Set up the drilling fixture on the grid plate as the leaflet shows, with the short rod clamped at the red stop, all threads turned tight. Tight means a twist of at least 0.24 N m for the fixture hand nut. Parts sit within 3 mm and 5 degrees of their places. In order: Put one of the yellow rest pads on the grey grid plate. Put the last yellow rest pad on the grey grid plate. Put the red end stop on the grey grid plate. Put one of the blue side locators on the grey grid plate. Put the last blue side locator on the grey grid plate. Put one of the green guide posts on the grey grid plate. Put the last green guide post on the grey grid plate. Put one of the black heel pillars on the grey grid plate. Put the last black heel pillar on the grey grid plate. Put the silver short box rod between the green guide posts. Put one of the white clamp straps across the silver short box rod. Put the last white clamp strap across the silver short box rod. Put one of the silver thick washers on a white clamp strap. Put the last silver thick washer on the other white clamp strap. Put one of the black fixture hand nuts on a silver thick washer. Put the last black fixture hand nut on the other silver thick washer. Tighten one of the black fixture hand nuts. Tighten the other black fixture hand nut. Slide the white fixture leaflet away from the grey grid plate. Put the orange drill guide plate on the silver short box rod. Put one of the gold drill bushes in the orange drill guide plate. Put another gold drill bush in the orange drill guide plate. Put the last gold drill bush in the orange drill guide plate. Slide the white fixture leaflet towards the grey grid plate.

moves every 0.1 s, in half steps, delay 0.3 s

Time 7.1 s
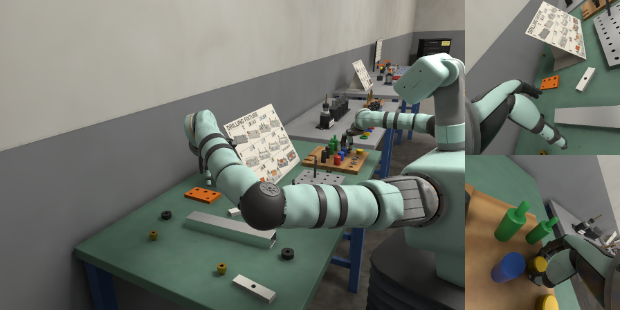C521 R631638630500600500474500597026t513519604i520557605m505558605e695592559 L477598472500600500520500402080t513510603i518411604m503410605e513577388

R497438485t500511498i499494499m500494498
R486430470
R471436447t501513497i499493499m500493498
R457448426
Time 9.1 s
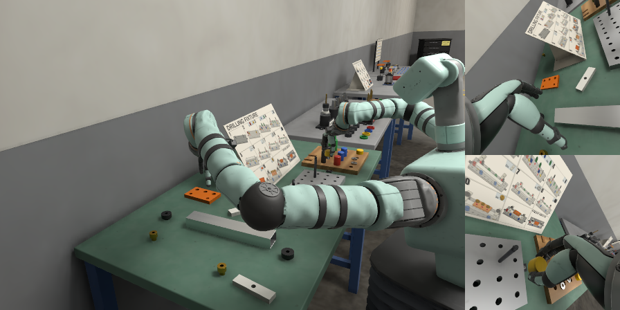C521 R588614557500600501475499597026t513519604i520557605m506557605e666574561 L477598472500600500520500402080t513510603i518411604m503410605e513577388

R504562500e497554505
R504550500
R503526499
R503506499
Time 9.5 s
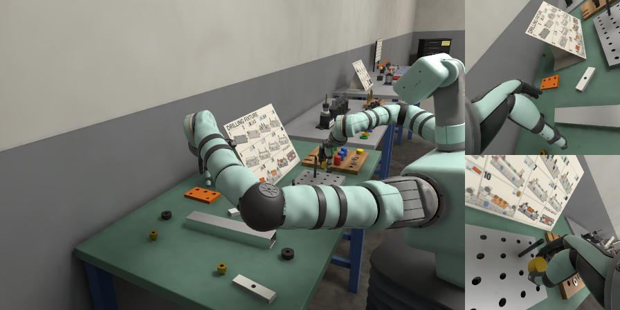C521 R585626552500600501475500597026t513519604i520557605m506557605e659578561 L477598472500600500520500402080t513510603i518411604m503410605e513577388

hold
hold
R503496499
hold
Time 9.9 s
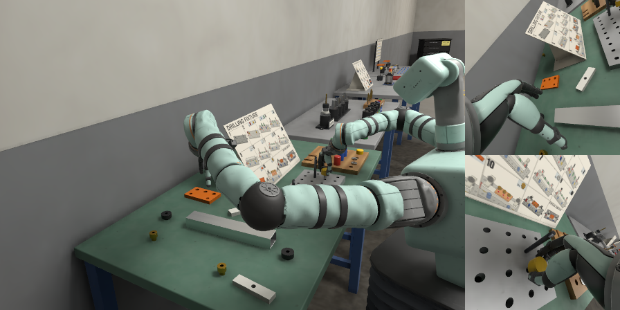C521 R585631552500600501474499597026t513519604i520557605m506557605e659583561 L477598472500600500520500402080t513510603i518411604m503410605e514577387

R504496500
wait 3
R503500499
R503504499
R503504499
R503504499
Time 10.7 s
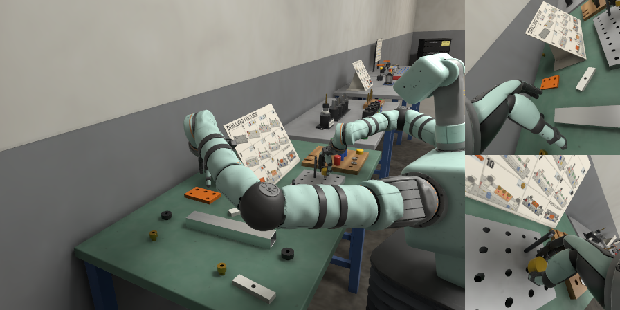C521 R585631552500600500474500597026t513519604i520557605m506557605e659583561 L477598472500600500520500402080t513510603i518411604m503410605e514577388

R503504499
R503504499
R503502499
hold
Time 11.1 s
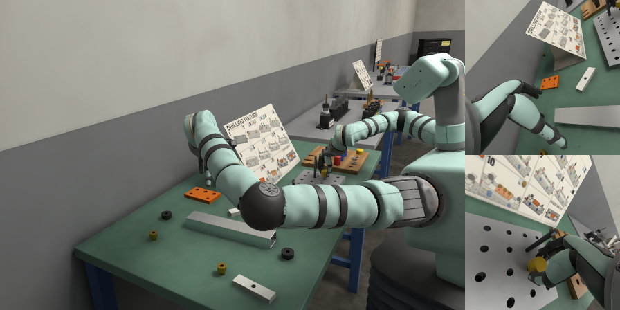C521 R585633552500600500474500597026t513519604i520557605m506557605e659584561 L477598472500600500520500402080t513510603i518411604m503410605e514577388

hold
hold
R503504499
R503514499
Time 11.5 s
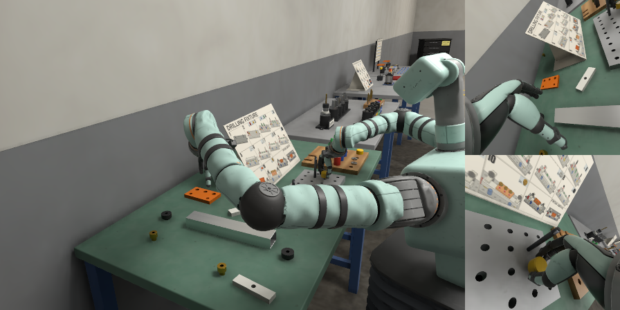C521 R585634552500600500474500597026t513519604i520557605m506558605e659585561 L477598472500600500520500402080t513510603i518411604m503410605e514577388

R503512499
R503506499
R503502499
hold
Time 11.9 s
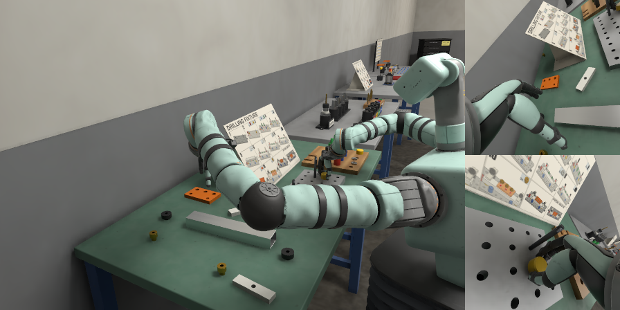C521 R585636552500600501474499597026t513519604i520557605m506558605e659586561 L477598472500600500520500402080t513510603i518411604m503410605e514577387

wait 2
Rt501507499i499497499m500497499
R503496499t501500500i500500501m500499500
Rt500499500i500501500m500501500
R503496499t500498500i500501500m500502500
Rt500498500i500502500m500502500
R503488499t500497500i500503500m500503500 L503496499
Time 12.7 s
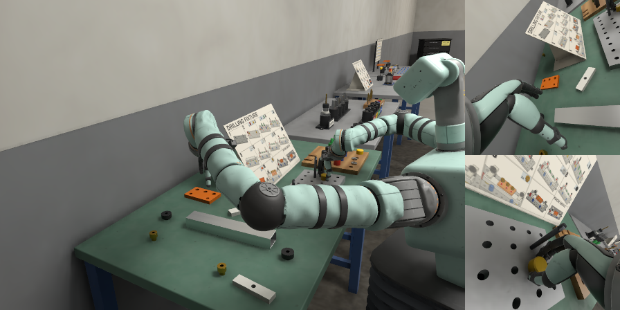C521 R585637552500600500474500597028t514518605i520558606m506558606e659587561 L477598472500600500520500402080t513510603i518411604m503410605e513577388

R503464499t499492500i500509500m500509500
R503438499t499489500i500513500m500513500
R503420499
R504416500t500495500
R509432505
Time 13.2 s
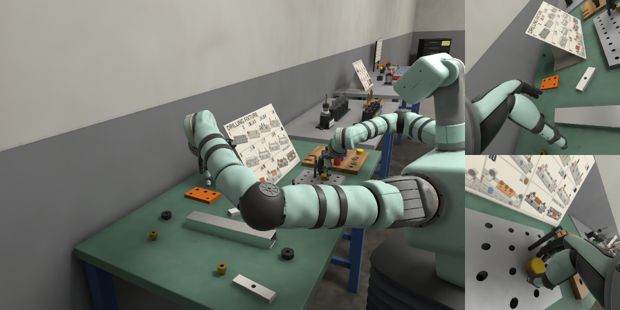C521 R585633552500600500474500597036t513514605i520562606m506563606e659585561 L477598472500600500520500402080t513510603i518411604m503410605e513577388

R515456515
R530482534500494500500e541514508
R547500554500486500500e570534512
R560508567500478500500e595540509
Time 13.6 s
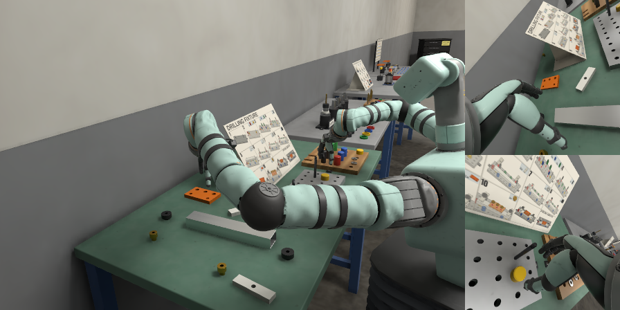C521 R586617552500600501474499597055t513506605i520573606m506573606e661574561 L477598471500600500520500402080t513510603i518411604m503410605e513577388

R567510575500472500500e604540500
R568510578500472500500
R568510578500474500500
R569510576500474500500
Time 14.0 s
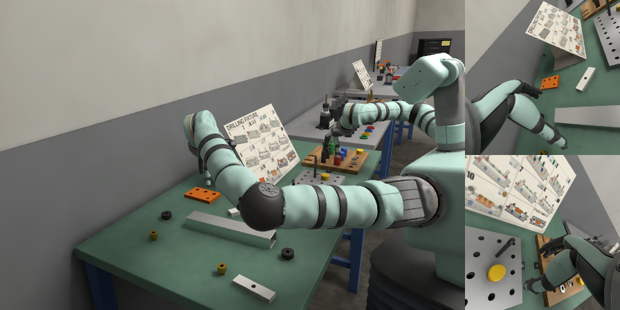C521 R594616563500600500465500594055t513505605i520573606m506573606e675579562 L477598472500600500520500402080t513510603i518411604m503410605e513577388

R568510578502474501500
R568510578502476501500
R568510578500476500500
R568510578500476500500
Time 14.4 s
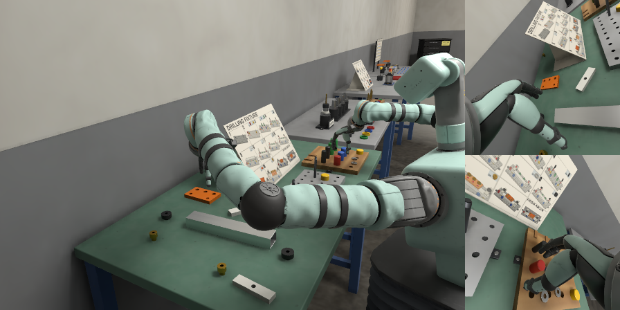C521 R609619580500600499446500584055t513505605i520573606m506573606e697582559 L477598472500600500520500402080t513510603i518411604m503410605e513577388

R566510577502476501500
R567510575503474499500
R567512575501472498500
R562514571500474500500
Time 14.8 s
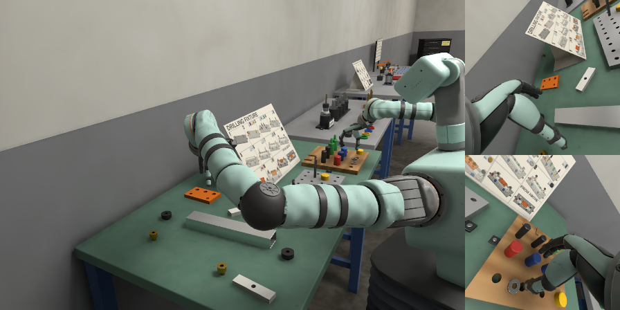C521 R622622596500600499433500574055t513505605i520573606m506573606e709581553 L477598472500600500520500402080t513510603i518411604m503410605e513577388

R555518563502476501500
R543520547503484499500
R529520531501492498500
R513512514501496498500
